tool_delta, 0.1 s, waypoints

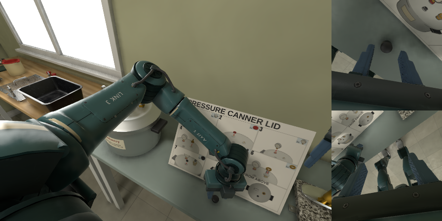R 312 262 141, 0 100 0, 60 0 -80, 75. L 178 550 236, 0 100 0, 100 0 0, 44. Base. Head 35 38. Camera 1418, 0 61 79, 100 0 0

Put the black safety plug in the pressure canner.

R500500500500500500500 L502498524501500500500 B500499500 E497498
